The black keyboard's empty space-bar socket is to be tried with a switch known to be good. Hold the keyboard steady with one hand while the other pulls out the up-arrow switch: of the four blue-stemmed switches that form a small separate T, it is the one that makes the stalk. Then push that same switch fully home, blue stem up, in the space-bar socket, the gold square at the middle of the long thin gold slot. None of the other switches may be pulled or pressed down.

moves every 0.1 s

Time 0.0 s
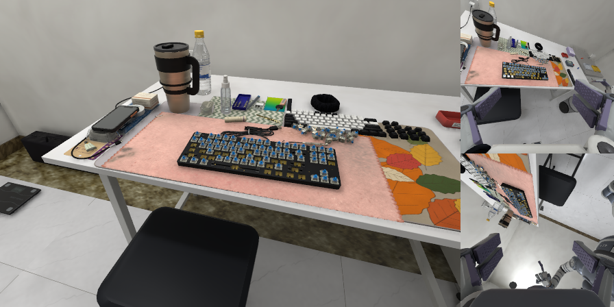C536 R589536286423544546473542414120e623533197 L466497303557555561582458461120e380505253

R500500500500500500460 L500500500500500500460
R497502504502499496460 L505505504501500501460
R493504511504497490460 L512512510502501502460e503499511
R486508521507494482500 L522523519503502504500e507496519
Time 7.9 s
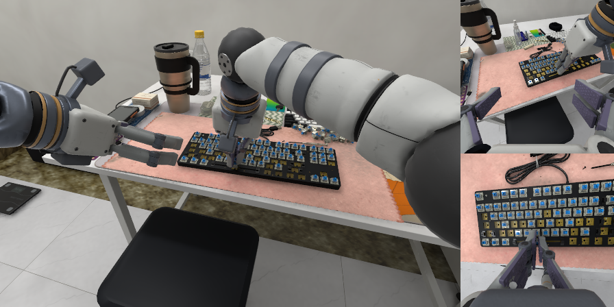C536 R503575355498595532596511474003e541526280 L466554339548557567582500442120e379530270

hold
R501501501
hold
R500502501500500501500
R500503500
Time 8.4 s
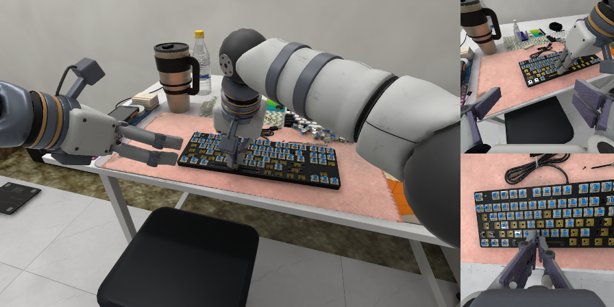C536 R504575355497595532596511474003e541526280 L466554339547557567582500442120e379530270

hold
R501501498
R501501498
R501501498
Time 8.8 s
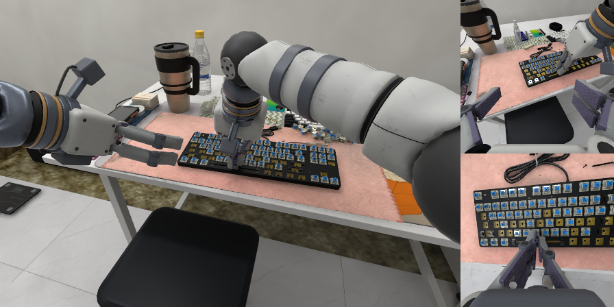C536 R504576354497595532596512474003e543526280 L466554339548557567582500442120e379530270

R501501500499501499500
R500501500
hold
R500501500500500499500
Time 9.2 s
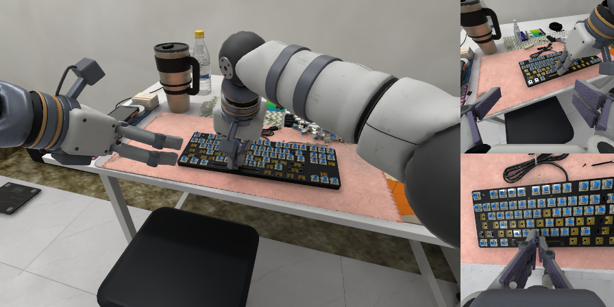C536 R504576354498595531596511473003e541526280 L466554339547557567582500442120e379530270

hold
hold
hold
hold
R501501500500500500510
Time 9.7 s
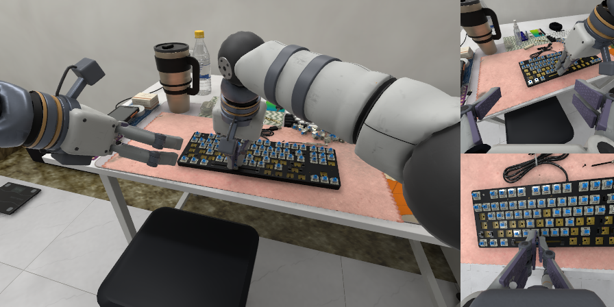C536 R504576354498595531596511473003e541526280 L466554339547557567582500442120e379530270

R501501500500500500504
hold
hold
hold
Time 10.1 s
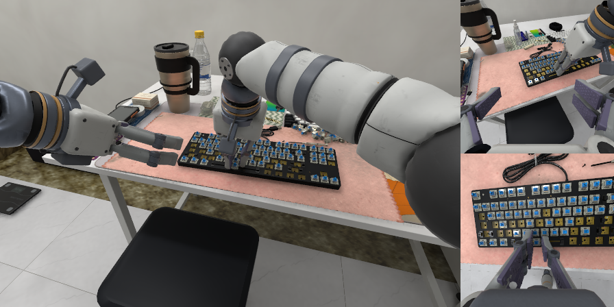C536 R504576354498595531596511473016e542526280 L466554339547557567582500442120e379530270

hold
hold
hold
R499500500500499499500
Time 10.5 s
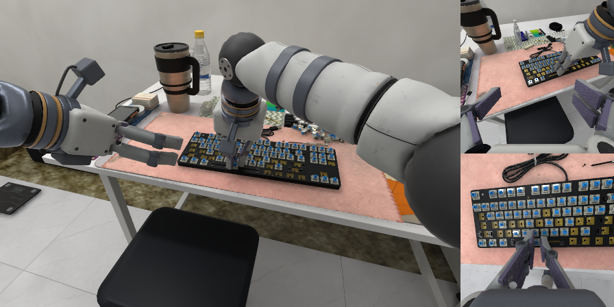C536 R504576354498595531596511473010e541526280 L466554339547557567582500442120e379530270

R498500498501497497500
R497501495502496495500
R497503493502497493500
R497504493502499493500
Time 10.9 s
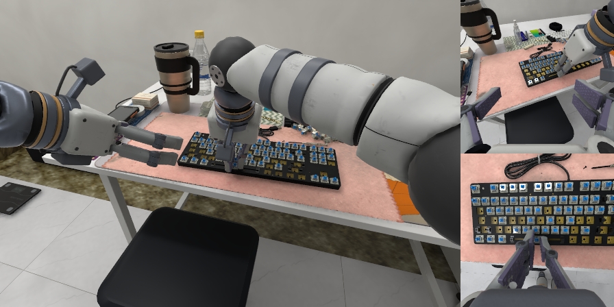C536 R503577353504594533597504477010e542526280 L466554339547557567582500442120e379530270

R497503495501500495500
R499501498
hold
hold
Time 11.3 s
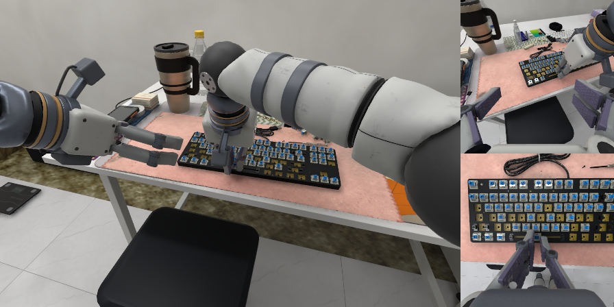C536 R502577352507594534597501477010e541525280 L466554339547557567582500442120e379530270

hold
R500500500500500500490
hold
hold
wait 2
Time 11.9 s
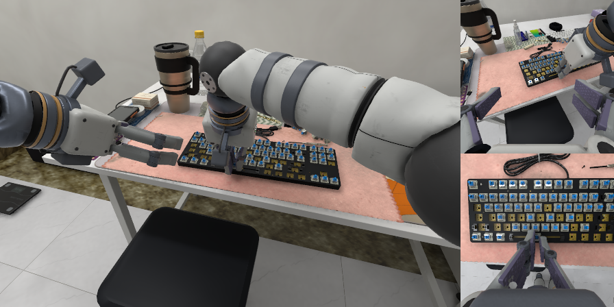C536 R502577352507594534597501477006e541525280 L466554339547557567582500442120e379530270

hold
hold
R499502500
R500503501
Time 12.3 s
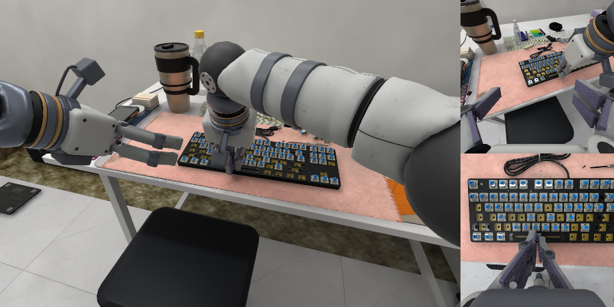C536 R502577352507594534597501477003e541526280 L466554339547557567582500442120e379530270

R500505502
R500507502 L499500500
R500508503
hold
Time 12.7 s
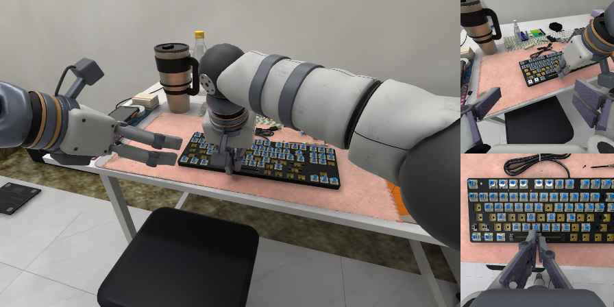C536 R502578352507594534597501477002e540526280 L465554339547557567582500442120e379531270

R501508502499500500500
R501507502
R501504501
R501501500
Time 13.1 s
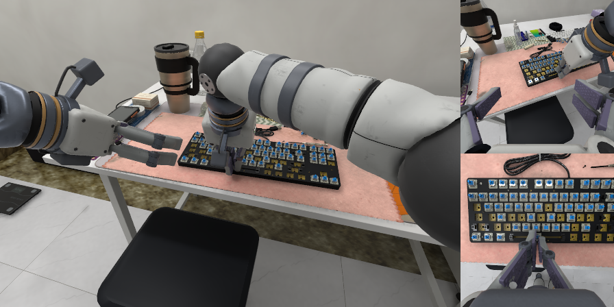C536 R502578352507594534597501477002e540526280 L465554339547557567582500442120e379531270

R500499500
R500498500
hold
hold
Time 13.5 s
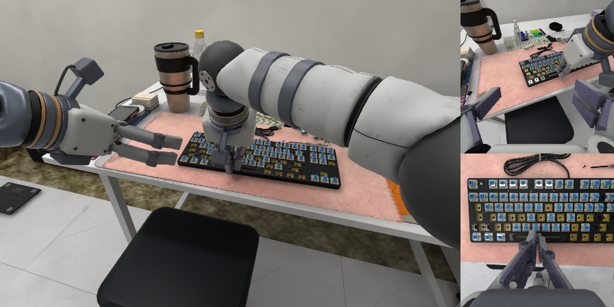C536 R502577352507594533597501477002e540525280 L465554339547557567582500442120e379531269

hold
R500498499
hold
hold
R500499500
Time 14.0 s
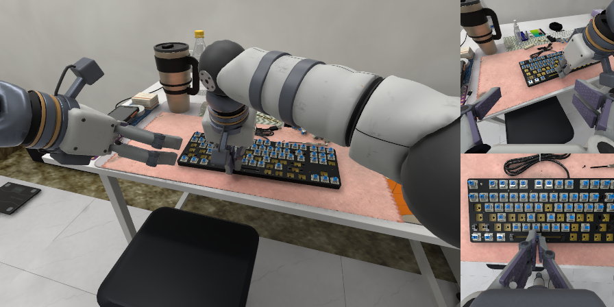C536 R502577352507594533597501477002e540525279 L465554339547557567582500442120e379531269

hold
hold
hold
hold
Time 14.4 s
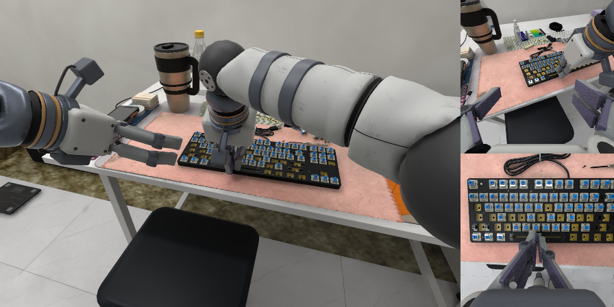C536 R502577352507594533597501477002e540525279 L465554339547557567582500442120e379531269

hold
R500498499
hold
hold
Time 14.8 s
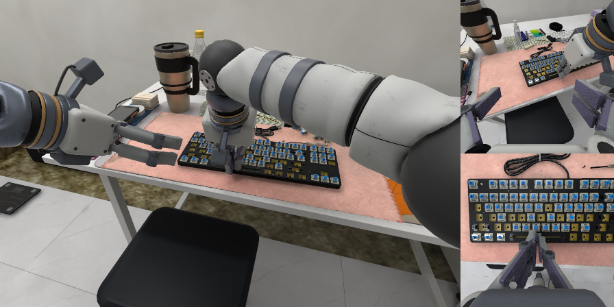C536 R502577352507594533597501477002e540525279 L465554339547557567582500442120e379531269

hold
R500499500
R500501500501500500510
R500501500501500500506
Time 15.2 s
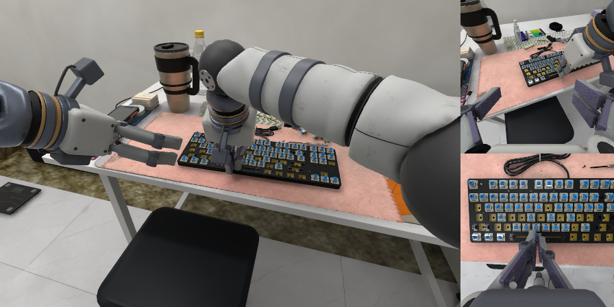C536 R502577352507594533597501477002e540525280 L465554339547557567582500442120e379531269

hold
hold
R500499500
R500494499
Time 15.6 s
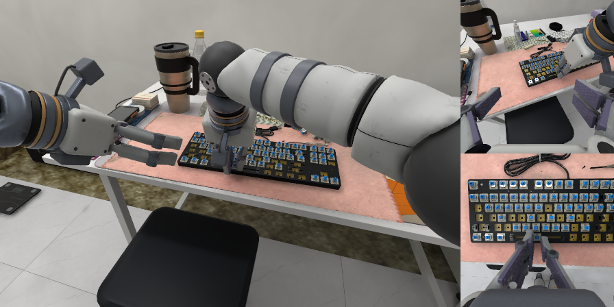C536 R502577352507594534597501477012e541525280 L465554339547557567582500442120e379531270

R500488499
R502479498505500502500e518490501
R505471496511500503540e536485500
R513464490517500505540
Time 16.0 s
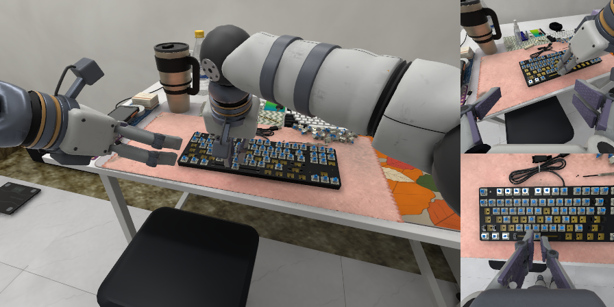C536 R503570351505591540597504477012e547521279 L465554339548557567582500442120e379531269

R518463483520500506540
R524465477520500507540
R528470474520500508540e563484480
R531473472520500508540e562491476
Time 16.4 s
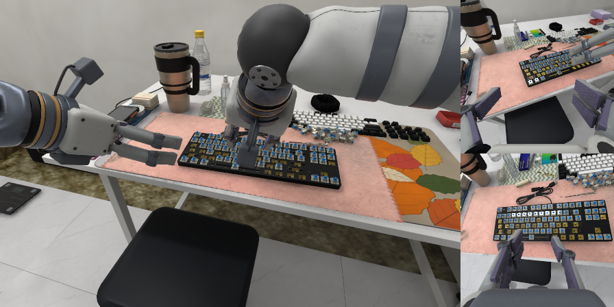C536 R511556343498577564596519480052e571512274 L465554339548557567582500442120e379531269

R530477471519500508540e556496474
R525481475516500507540e544498476
R519487482512500505540e531503482
R511494490507500502521e517503490
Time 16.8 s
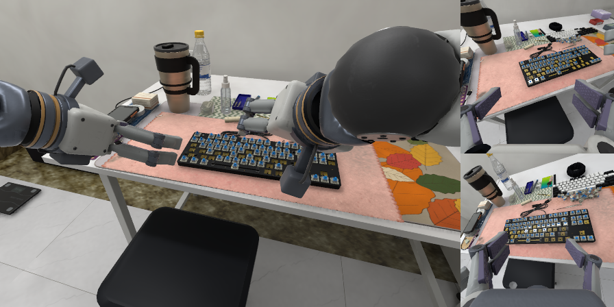C536 R521548334491560579594531487108e589511265 L465554339548557567582500442120e379531269

hold
R501500500
hold
hold
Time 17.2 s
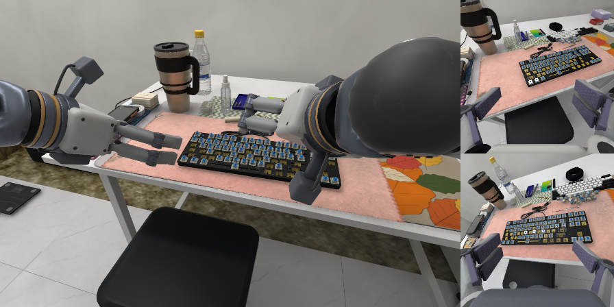C536 R522548333491558581594532487119e591512264 L465554339548557567582500442120e379530269

hold
R500501500 L500500500
R500502501
hold
hold
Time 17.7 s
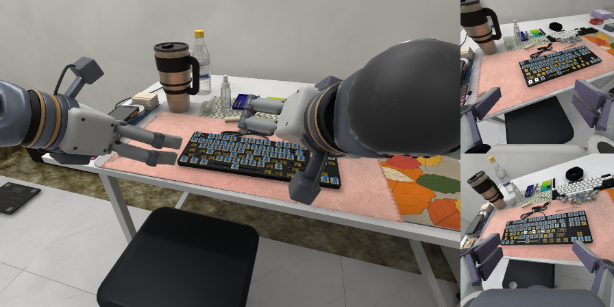C536 R522548333491558581594532487119e591512264 L465554339547557567582500442120e379530270

hold
hold
hold
hold
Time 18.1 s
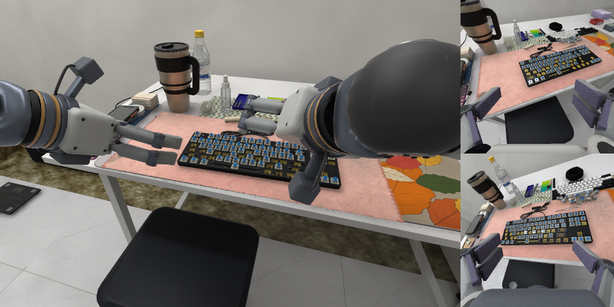C536 R522548333491558581594532487119e591512264 L466554339547557567582500442120e379530270

hold
hold
hold
hold
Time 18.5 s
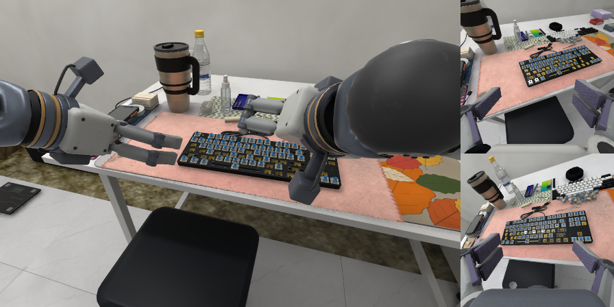C536 R522548333491558581594532487119e591512264 L465554339547557567582500442120e379530270

done
